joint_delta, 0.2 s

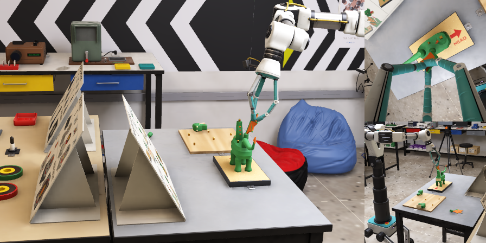R joints 94 22 -97 104 76 -70 -120, 621 80 200, 28 20 -94, -85 -40 -34, 0, tips 0 -2 197, 7 -2 199, -2 9 197. Torso joints 450. Base. Camera 1171 1737 709, -17 -94 -29, -98 17 3

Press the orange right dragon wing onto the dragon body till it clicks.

R492502498499496508498531t500519492i470488485m519478488 B500500500
